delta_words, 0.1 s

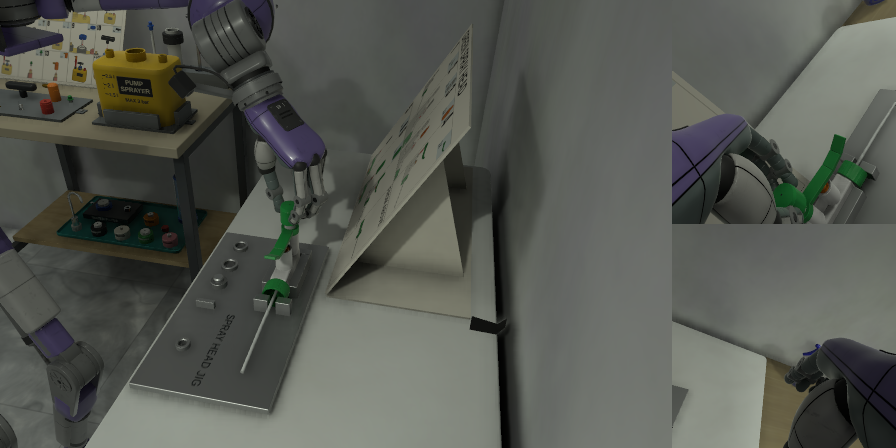R -291 91 354, 0 100 0, 86 0 -51, 96, tips 15 -12 123, 21 106 124, 4 106 125, -13 107 122. L -51 396 625, 0 100 1, -79 -1 62, 16, tips 16 -33 123, 24 -64 125, 6 -63 125, -10 -41 60. Camera 508, 1 56 83, 100 -3 0

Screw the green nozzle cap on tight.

R right 0 L right 1 down 1 cw 24 close 14t499489497i498507498m500506498r500500498
